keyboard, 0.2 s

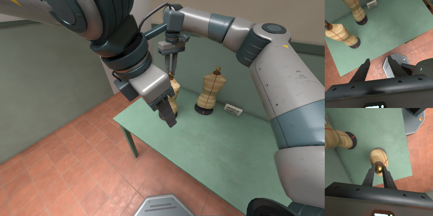R 46 316 591, 0 100 0, -88 0 -48, 27. L 3 237 213, 29 93 20, 57 0 -82, 68. Base. Camera 665, 0 71 70, 100 0 0

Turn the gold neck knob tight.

R> e17 x27
